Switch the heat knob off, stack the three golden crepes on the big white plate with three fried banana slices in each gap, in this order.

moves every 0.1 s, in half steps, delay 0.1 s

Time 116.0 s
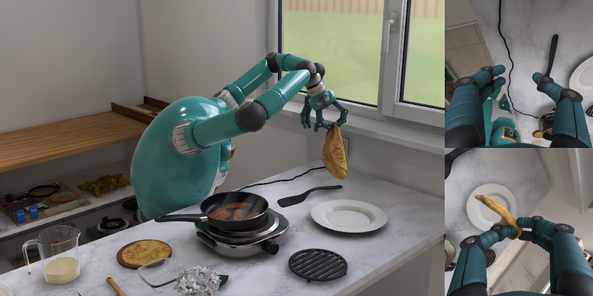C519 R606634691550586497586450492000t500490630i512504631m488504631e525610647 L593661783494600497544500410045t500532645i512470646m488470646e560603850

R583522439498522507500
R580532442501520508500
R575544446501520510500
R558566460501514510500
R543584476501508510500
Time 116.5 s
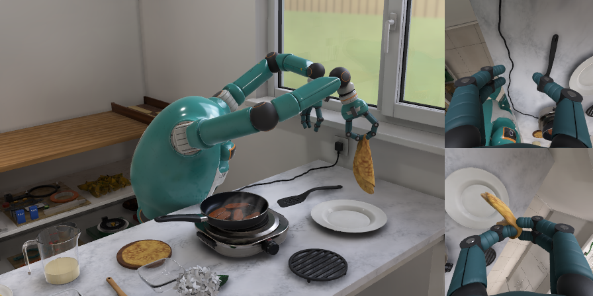C519 R627644675540591489588459475000t500490630i512504631m488504631e537615660 L593661783494600497544500410045t500532645i512470646m488470646e560603850

R523590488501504510500
R506588498503502510500
R485580505
R470568510501500502500
R458558512
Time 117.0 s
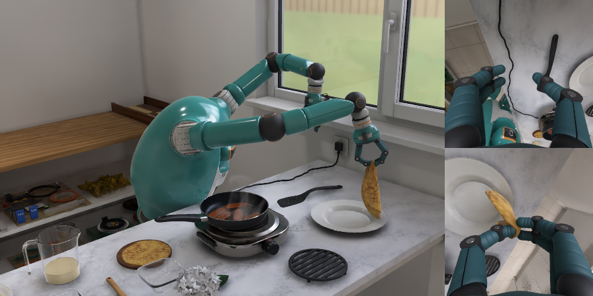C519 R629667673533594490590466472000t500490630i512504631m488504631e539626657 L593661783494600497544500410045t500532645i512470646m488470646e560603850

R451554516
R445556518
R440558517
R442560517
R447562517
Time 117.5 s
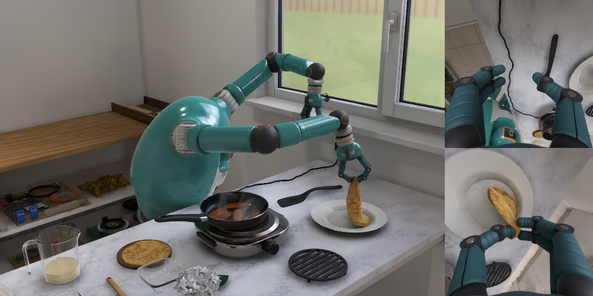C519 R617681677533594490590465472000t500490630i512504631m488504631e532630646 L593661783494600497544500410045t500532645i512470646m488470646e560603850

R451564516
R454562515e482518478
R461560510e486516483
R467558509
R471552509
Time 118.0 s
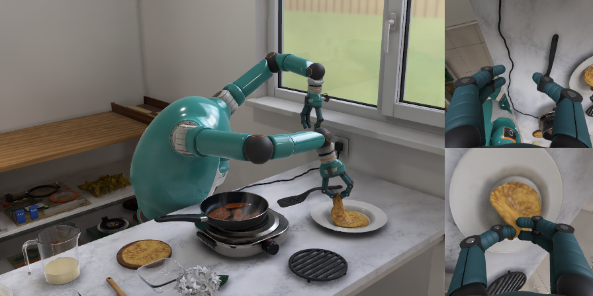C519 R603700681533594490590465472000t500490630i512504631m488504631e527637639 L593661783494600497544500410045t500532645i512470646m488470646e560603850

R473548509501500502500
R477540507
R480534504
R489520504t500501498i500500498m500500498
R496508501t500494499i500509499m500509499
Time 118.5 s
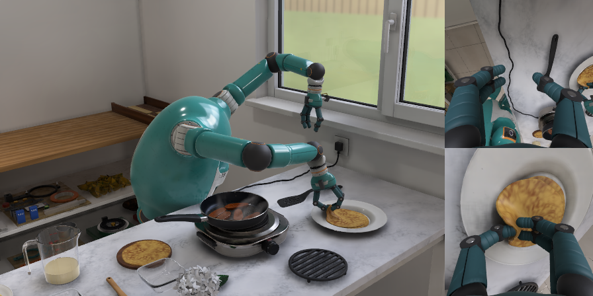C519 R597711683533594490590466472000t500490630i512504631m488504631e526641638 L593661783494600497544500410045t500532645i512470646m488470646e560603850

Rt500489500i500515500m500515500
Rt500489500i500515500m500515500
Ri500509500m500509500
Rt500498500
hold
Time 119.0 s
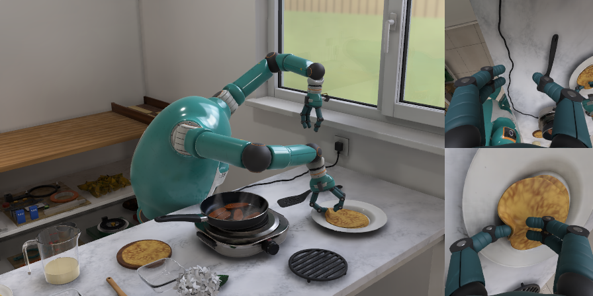C519 R597711683533594490590466472023t500479629i512519630m488519630e526641638 L593661783494600497544500410045t500532645i512470646m488470646e560603850

hold
hold
hold
hold
R485494505t500496500i500504500m500503500
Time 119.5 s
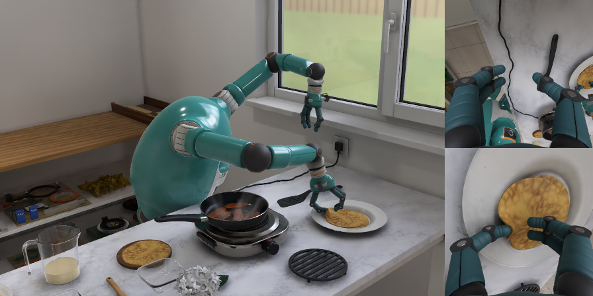C519 R597711683533594490590466472024t500479629i512520630m488520630e526641638 L593661783494600497544500410045t500532645i512470646m488470646e560603850

R471486509
R469474508501500502500t500489501i500511500m500511500
R473462507502500508500t500490502i500510502m500511502
R479440507504500513500
R481422506506500519500i500504501
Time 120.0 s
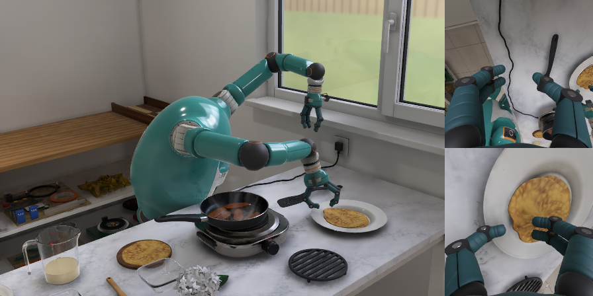C519 R590705685529595491591469472045t500468631i512530632m488531631e523636636 L593661783494600497544500410045t500532645i512470646m488470646e560603850

R482422504506500519500
R485434505506500517500
R491462505
R498488501
R500500500
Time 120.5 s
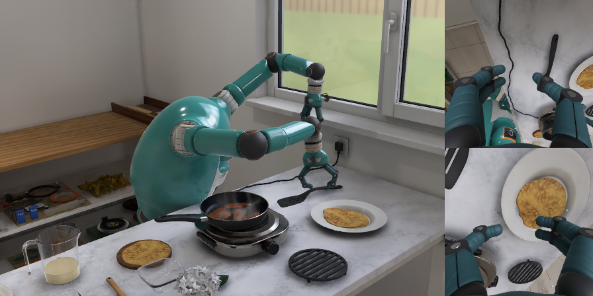C519 R586689687517598495594482471050t500466631i512533632m488533632e523630637 L593661783494600497544500410045t500532645i512470646m488470646e560603850

hold
hold
hold
hold
hold
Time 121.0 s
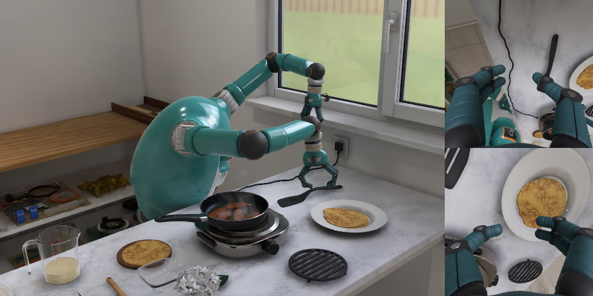C519 R586689687517598495594482471050t500466631i512533632m488533632e523630637 L593661783494600497544500410045t500532645i512470646m488470646e560603850

hold
hold
hold
hold
hold
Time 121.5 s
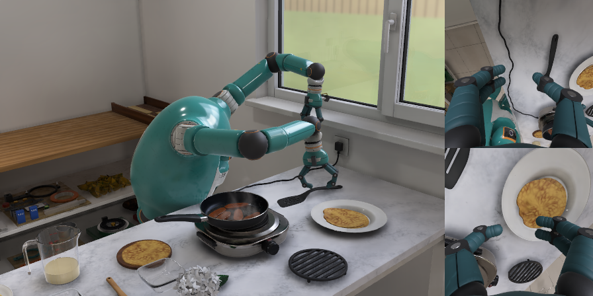C519 R586689687517598495594482471050t500466631i512533632m488533632e523630637 L593661783494600497544500410045t500532645i512470646m488470646e560603850

hold
hold
hold
hold
hold
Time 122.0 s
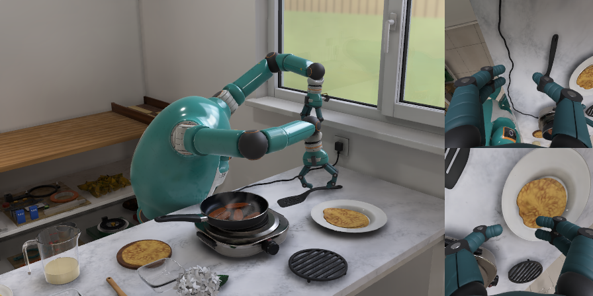C519 R586689687517598495594482471050t500466631i512533632m488533632e523630637 L593661783494600497544500410045t500532645i512470646m488470646e560603850

hold
hold
hold
hold
hold
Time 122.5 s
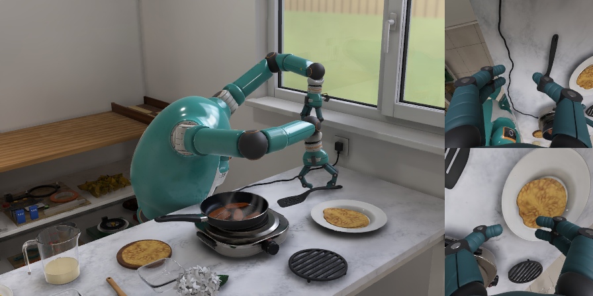C519 R586689687517598495594482471050t500466631i512533632m488533632e523630637 L593661783494600497544500410045t500532645i512470646m488470646e560603850

hold
hold
hold
hold
hold
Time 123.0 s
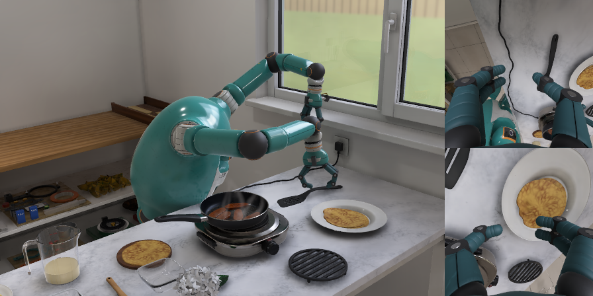C519 R586689687517598495594482471050t500466631i512533632m488533632e523630637 L593661783494600497544500410045t500532645i512470646m488470646e560603850

hold
hold
hold
hold
hold
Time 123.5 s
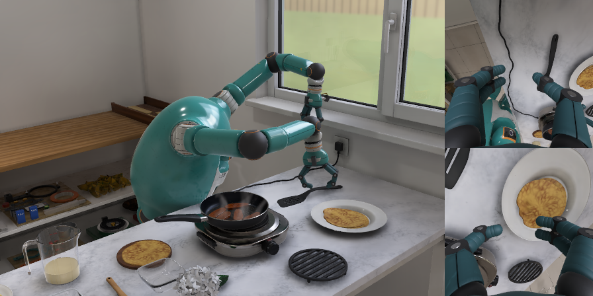C519 R586689687517598495594482471050t500466631i512533632m488533632e523630637 L593661783494600497544500410045t500532645i512470646m488470646e560603850

hold
hold
hold
hold
hold
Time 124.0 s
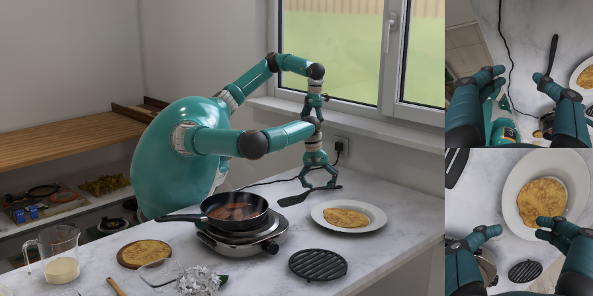C519 R586689687517598495594482471050t500466631i512533632m488533632e523630637 L593661783494600497544500410045t500532645i512470646m488470646e560603850

hold
hold
hold
hold
hold
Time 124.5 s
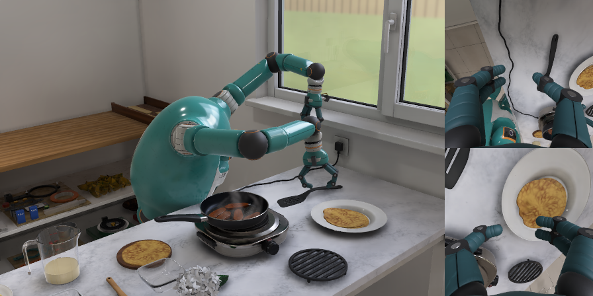C519 R586689687517598495594482471050t500466631i512533632m488533632e523630637 L593661783494600497544500410045t500532645i512470646m488470646e560603850

hold
hold
hold
hold
hold
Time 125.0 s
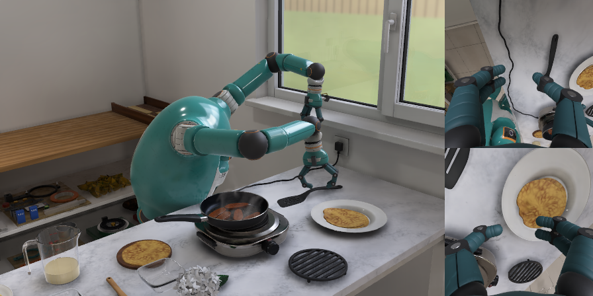C519 R586689687517598495594482471050t500466631i512533632m488533632e523630637 L593661783494600497544500410045t500532645i512470646m488470646e560603850

hold
hold
hold
hold
hold
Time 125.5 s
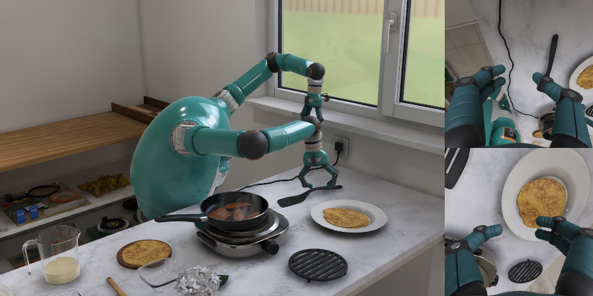C519 R586689687517598495594482471050t500466631i512533632m488533632e523630637 L593661783494600497544500410045t500532645i512470646m488470646e560603850

hold
hold
hold
hold
hold
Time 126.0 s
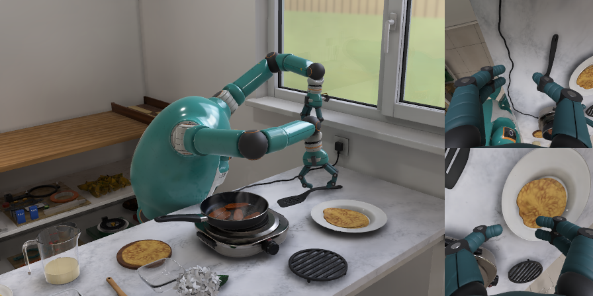C519 R586689687517598495594482471050t500466631i512533632m488533632e523630637 L593661783494600497544500410045t500532645i512470646m488470646e560603850

hold
hold
hold
hold
hold
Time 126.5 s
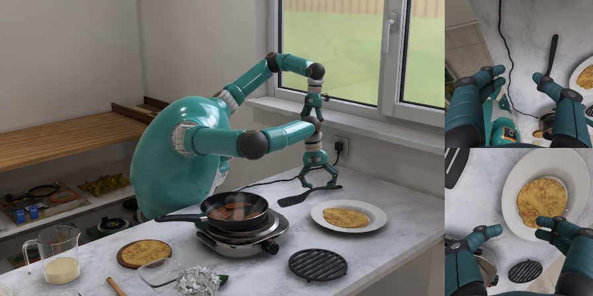C519 R586689687517598495594482471050t500466631i512533632m488533632e523630637 L593661783494600497544500410045t500532645i512470646m488470646e560603850

hold
hold
hold
hold
hold
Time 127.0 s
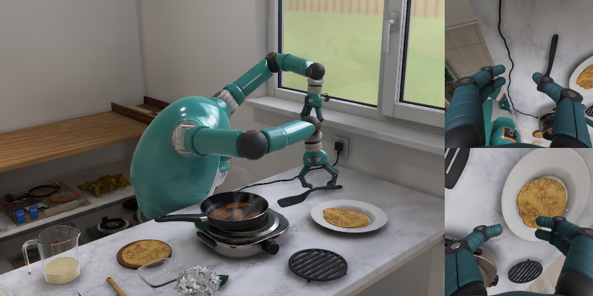C519 R586689687517598495594482471050t500466631i512533632m488533632e523630637 L593661783494600497544500410045t500532645i512470646m488470646e560603850

hold
hold
hold
hold
hold
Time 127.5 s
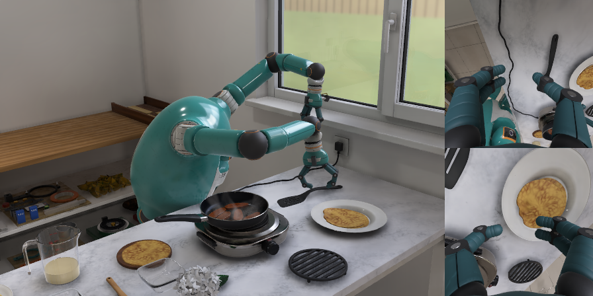C519 R586689687517598495594482471050t500466631i512533632m488533632e523630637 L593661783494600497544500410045t500532645i512470646m488470646e560603850

hold
hold
hold
hold
hold
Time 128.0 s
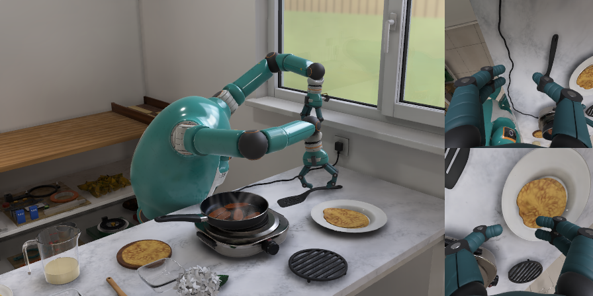C519 R586689687517598495594482471050t500466631i512533632m488533632e523630637 L593661783494600497544500410045t500532645i512470646m488470646e560603850

hold
hold
hold
hold
hold
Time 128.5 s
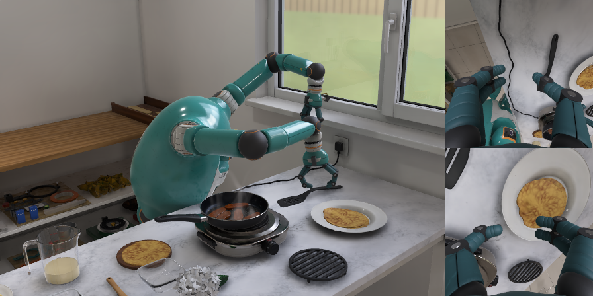C519 R586689687517598495594482471050t500466631i512533632m488533632e523630637 L593661783494600497544500410045t500532645i512470646m488470646e560603850

hold
hold
hold
hold
hold
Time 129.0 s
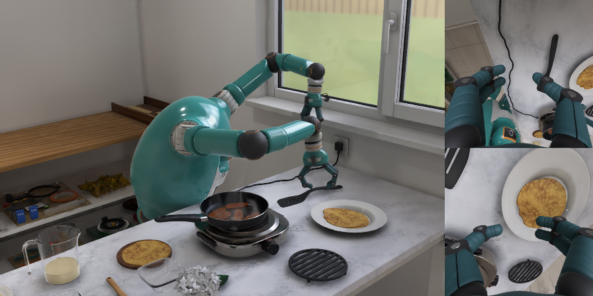C519 R586689687517598495594482471050t500466631i512533632m488533632e523630637 L593661783494600497544500410045t500532645i512470646m488470646e560603850

hold
hold
hold
hold
hold
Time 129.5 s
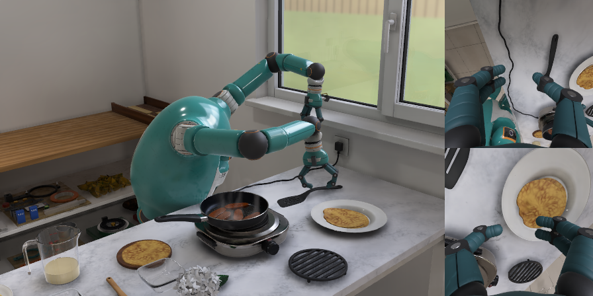C519 R586689687517598495594482471050t500466631i512533632m488533632e523630637 L593661783494600497544500410045t500532645i512470646m488470646e560603850

hold
hold
hold
hold
hold
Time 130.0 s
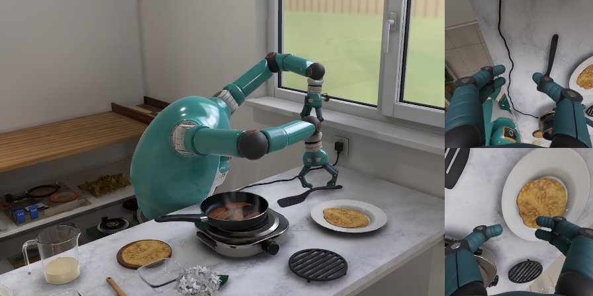C519 R586689687517598495594482471050t500466631i512533632m488533632e523630637 L593661783494600497544500410045t500532645i512470646m488470646e560603850

hold
hold
hold
hold
hold
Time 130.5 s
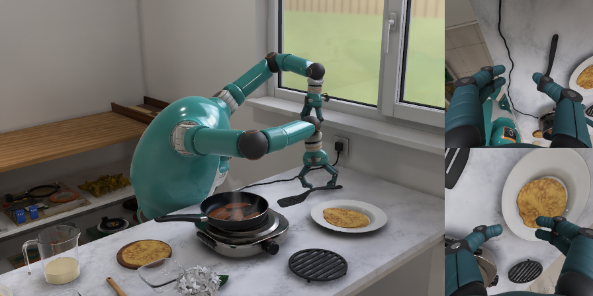C519 R586689687517598495594482471050t500466631i512533632m488533632e523630637 L593661783494600497544500410045t500532645i512470646m488470646e560603850

hold
hold
hold
hold
hold
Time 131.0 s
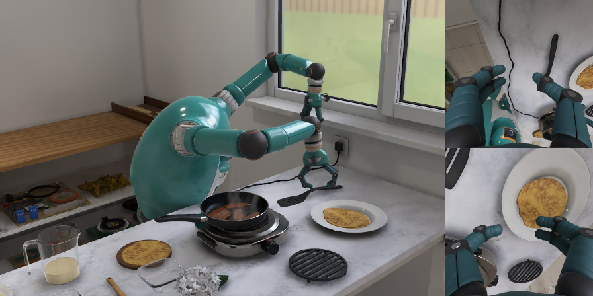C519 R586689687517598495594482471050t500466631i512533632m488533632e523630637 L593661783494600497544500410045t500532645i512470646m488470646e560603850

hold
hold
R508504499501516502500t500503498i500497498m500497498e506496506
R516510499503534501500t500502499i500498500m500498500e515498514
R525514498503546501500t500502499i500498499m500498499
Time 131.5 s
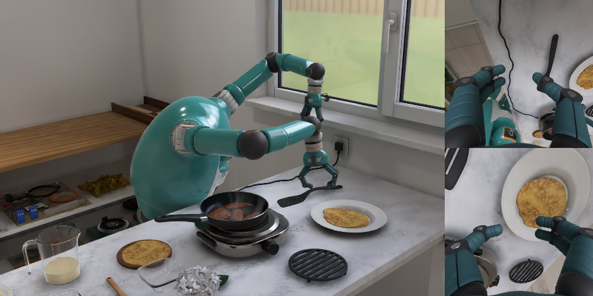C519 R587689686516599494592483464047t500468630i512532631m488532631e525630638 L593661783494600497544500410045t500532645i512470646m488470646e560603850

R528518497503556501500
R532520496504568499500t500502499i500498499m500498499
R535524497504574499500t500501500i500499500m500499500
R541524495504580501500
R542526495504586501500
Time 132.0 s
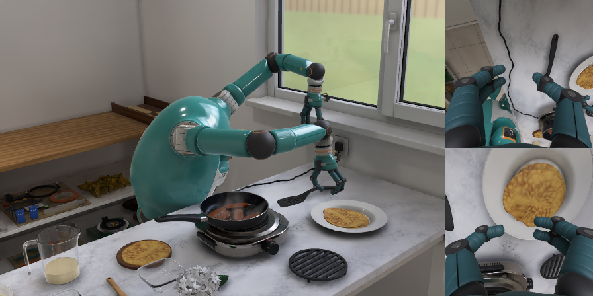C519 R595694686511599490561485422043t500469629i512530631m488530631e531633643 L593661783494600497544500410045t500532645i512470646m488470646e560603850

R543528497504588501500
R543528497506590500500
R544526494506588498500e528514541
R544526494504586499500
R541524495504582499500
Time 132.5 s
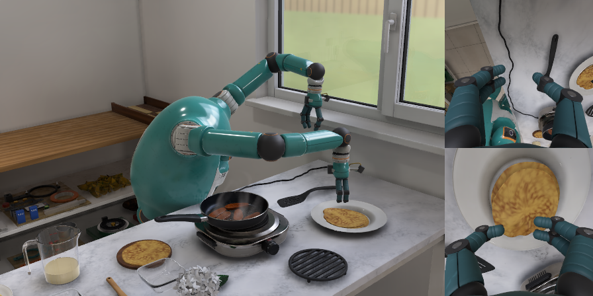C519 R607702684501600491476491403043t500469630i512530631m488530631e541639657 L593661783494600497544500410045t500532645i512470646m488470646e560603850

R537526496504578501500
R536520495504572499500
R530518496504562499500
R524514496502552499500
R520512496502540499500
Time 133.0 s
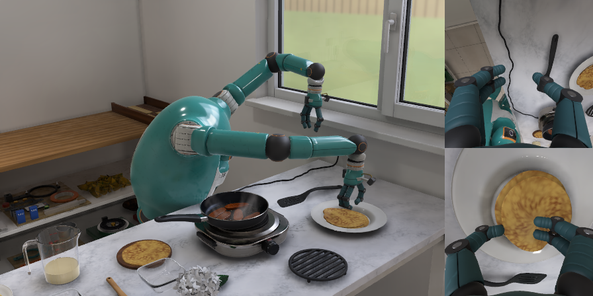C519 R616708683496600496421494439043t500469630i512530631m488530631e547644669 L593661783494600497544500410045t500532645i512470646m488470646e560603850

R512506498502522499500
hold
hold
hold
hold
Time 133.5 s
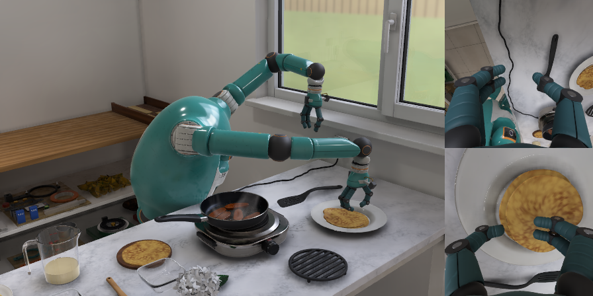C519 R618709683495600498413495450043t500469630i512530631m488530631e547645672 L593661783494600497544500410045t500532645i512470646m488470646e560603850

hold
hold
hold
hold
hold
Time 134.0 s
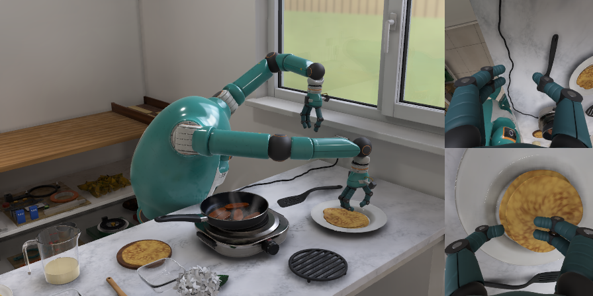C519 R618709683495600498414495450043t500469630i512530631m488530631e547645672 L593661783494600497544500410045t500532645i512470646m488470646e560603850

hold
hold
hold
hold
hold
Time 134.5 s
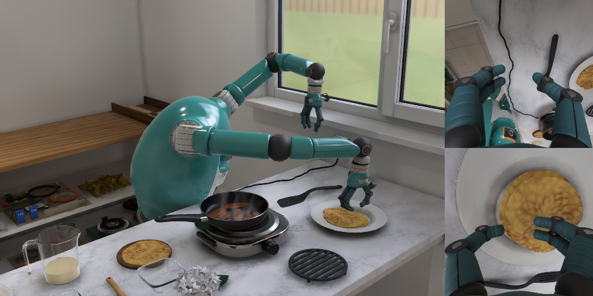C519 R618709683495600498414495450043t500469630i512530631m488530631e547645672 L593661783494600497544500410045t500532645i512470646m488470646e560603850

hold
hold
hold
hold
hold
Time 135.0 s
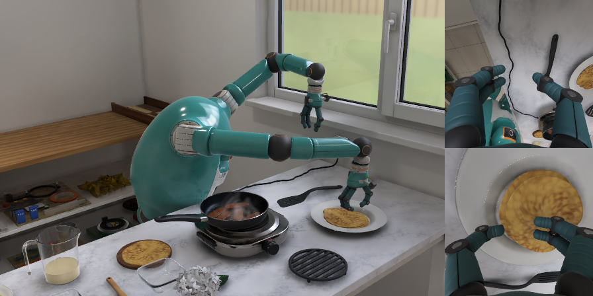C519 R618709683495600498414495450043t500469630i512530631m488530631e547645672 L593661783494600497544500410045t500532645i512470646m488470646e560603850

hold
hold
hold
hold
hold
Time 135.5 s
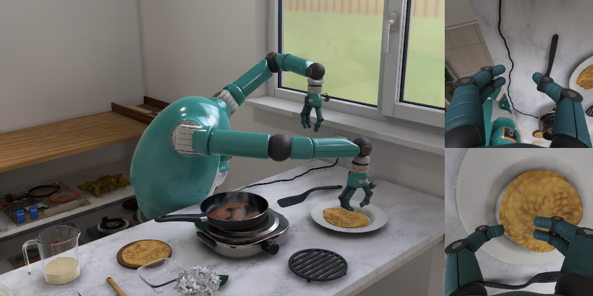C519 R618709683495600498414495450043t500469630i512530631m488530631e547645672 L593661783494600497544500410045t500532645i512470646m488470646e560603850

hold
hold
hold
hold
hold
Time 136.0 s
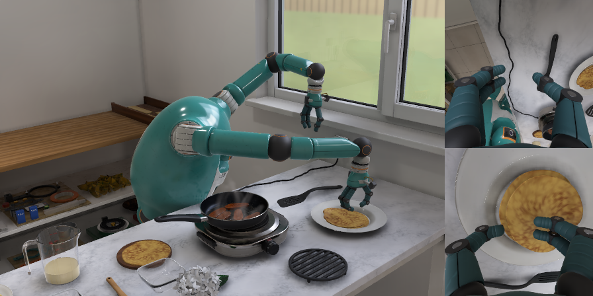C519 R618709683495600498414495450043t500469630i512530631m488530631e547645672 L593661783494600497544500410045t500532645i512470646m488470646e560603850

hold
hold
hold
hold
hold
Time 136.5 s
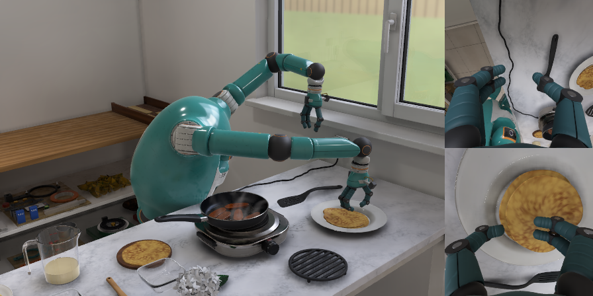C519 R618709683495600498414495450043t500469630i512530631m488530631e547645672 L593661783494600497544500410045t500532645i512470646m488470646e560603850

hold
hold
R500502500
R502512499
R503522497499500498500
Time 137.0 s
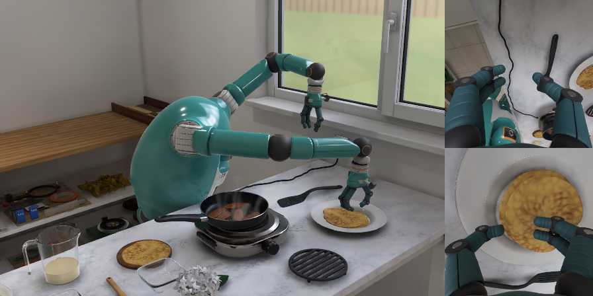C519 R618709683495600498414495450043t500469630i512530631m488530631e547645672 L593661783494600497544500410045t500532645i512470646m488470646e560603850

R505526496
R505524496501500497500
R502516499
hold
hold
